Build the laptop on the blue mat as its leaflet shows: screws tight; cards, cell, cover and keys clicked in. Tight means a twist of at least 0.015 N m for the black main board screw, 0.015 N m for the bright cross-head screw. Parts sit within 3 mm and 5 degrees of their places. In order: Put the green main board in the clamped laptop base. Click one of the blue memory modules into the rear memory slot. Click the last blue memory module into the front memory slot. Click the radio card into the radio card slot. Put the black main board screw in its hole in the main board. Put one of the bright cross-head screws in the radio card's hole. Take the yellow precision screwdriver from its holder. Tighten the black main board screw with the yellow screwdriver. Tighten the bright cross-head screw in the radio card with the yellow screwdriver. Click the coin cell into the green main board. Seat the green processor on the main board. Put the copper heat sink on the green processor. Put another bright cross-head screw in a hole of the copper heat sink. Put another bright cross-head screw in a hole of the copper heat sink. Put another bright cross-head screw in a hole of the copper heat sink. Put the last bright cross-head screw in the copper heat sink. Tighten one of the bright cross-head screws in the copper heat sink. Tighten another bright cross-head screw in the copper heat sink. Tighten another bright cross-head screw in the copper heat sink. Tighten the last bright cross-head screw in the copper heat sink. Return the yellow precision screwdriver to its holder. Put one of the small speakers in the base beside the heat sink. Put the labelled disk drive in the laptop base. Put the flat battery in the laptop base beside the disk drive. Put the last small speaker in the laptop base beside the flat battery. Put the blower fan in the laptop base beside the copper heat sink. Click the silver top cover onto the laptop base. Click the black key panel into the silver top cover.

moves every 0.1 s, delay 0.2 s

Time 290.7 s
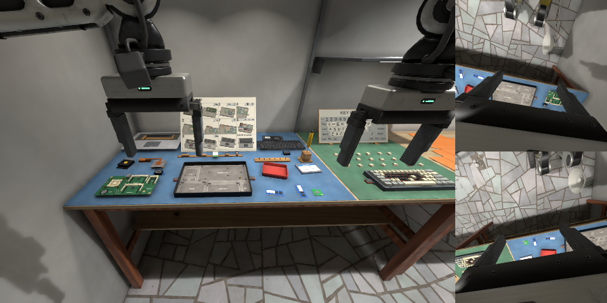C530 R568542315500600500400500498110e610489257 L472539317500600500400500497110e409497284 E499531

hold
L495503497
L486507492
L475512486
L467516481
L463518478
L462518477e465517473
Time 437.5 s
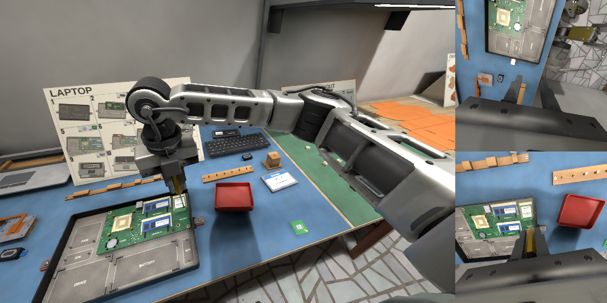C538 R470580316500600500592500540016e541536324 L413560269500600500530500405036e373521211 E483539

R500496500500513500500
hold
hold
R500499500
hold
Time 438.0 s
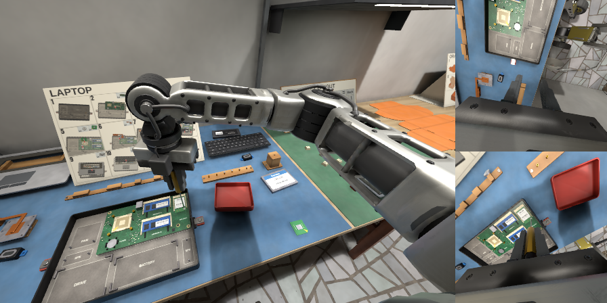C538 R470579316500600500599500490016e541535323 L413560269500600500530500405036e373521211 E483539

hold
hold
R505490500 L505505511500506500496
R512480499e511485502 L512510524500513500500
R528481499e529481503 L518515535500519500500
R543487498e542487502 L521518542500523500500
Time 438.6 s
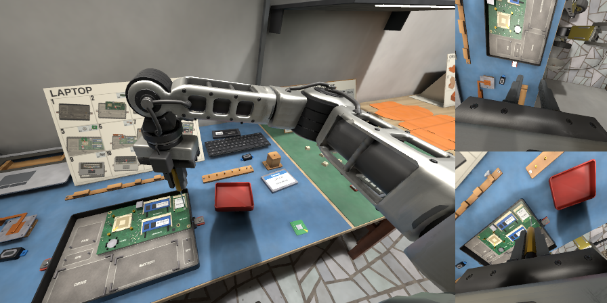C538 R472576316500600500599500490016e542535324 L414561273500600500524500403032e373520213 E483539

R551491497 L522520545500525500500
R552491497e551491495 L523520546501525500500
R552490497e553485490 L523519547501525500500
R552491497 L523519547501525500500
R552491498 L523519547501525500500e523502547
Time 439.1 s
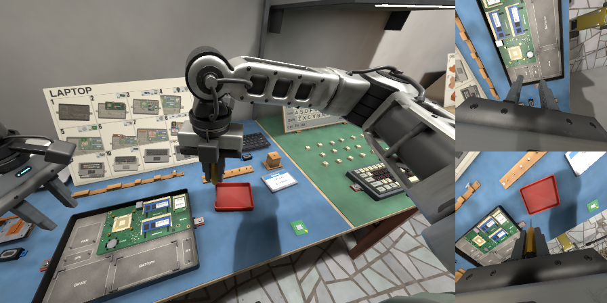C538 R496569315500600500599500490016e564528323 L426571295500600499481499402032e378513239 E483539

R552491497 L523519546501525500500e525503544
R553491497 L523520546501525500500
R552491497 L523521547501525500500
R552491498 L523520547501525500500
R551491498 L523519547501526500500
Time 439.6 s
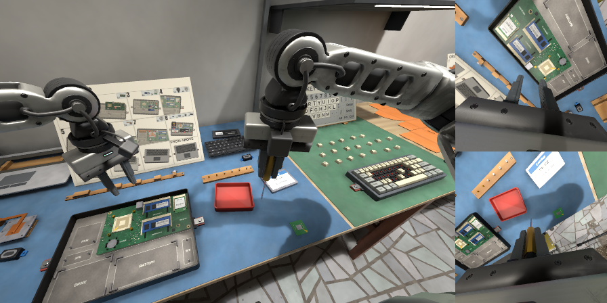C538 R524564314500600500599500490016e592526313 L438582321500600499439499421032e391515264 E483539

R545492497 L522519547501526500500
R537493498 L522519546501524500500
R527495499 L520518542500522500500
R518497499 L517516535500519500500
R509499499 L510515522501512500500
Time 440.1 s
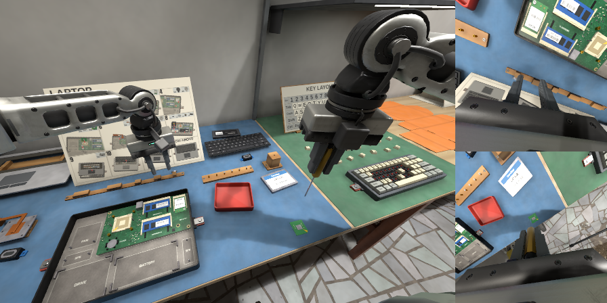C538 R548560312500600500599500490016e613528294 L450593345500600499410499456032e412525283 E483539

L504513510501505500500
L500508504501502500500
L500503501
hold
hold
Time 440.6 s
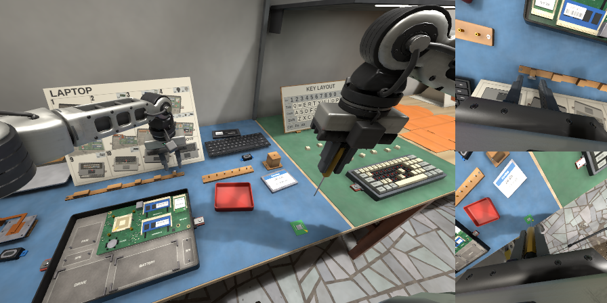C539 R551560312500600500600500490016e616528289 L454599353500600500404500471032e425532289 E483539

hold
L499506501
L498511501
L499512500
L500509500
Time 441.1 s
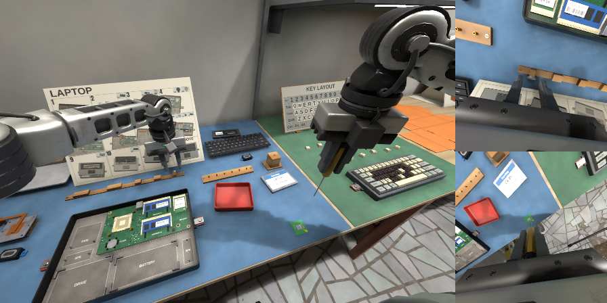C538 R551560312500600500599500490016e616528290 L454601354500600500404500471032e425532289 E483539

L500505500
L500502500
hold
hold
L500500500500499500497
L500500500500499500496
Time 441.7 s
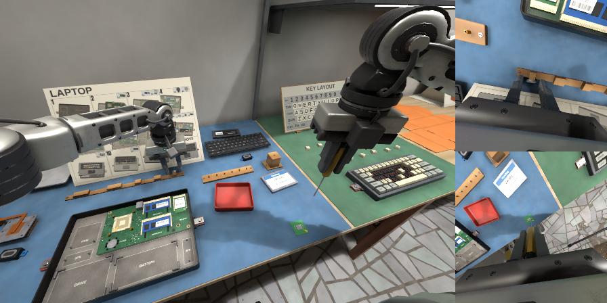C538 R551560312500600500599500490016e616528290 L454604354500600500404500471032e426535289 E483539

hold
L500500500500500500497
hold
L500500500500500500497
hold
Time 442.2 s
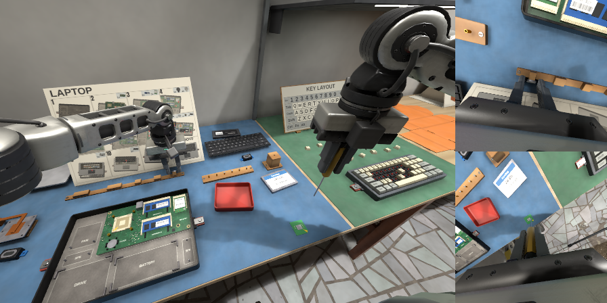C538 R551560312500600500599500490016e616528290 L454604354500600500405500470025e426535289 E483539

L500500500500500500497
hold
L500500500500501500497
hold
hold
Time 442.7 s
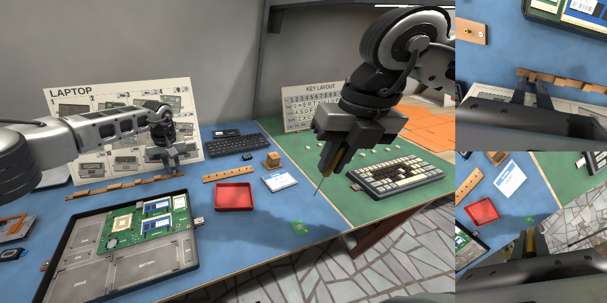C538 R551560312500600500599500490016e616528290 L454604354500600500404500470019e426535289 E483539

L500498500500499500496
L500491498500499499509
L501484495
L504487486
L507496477
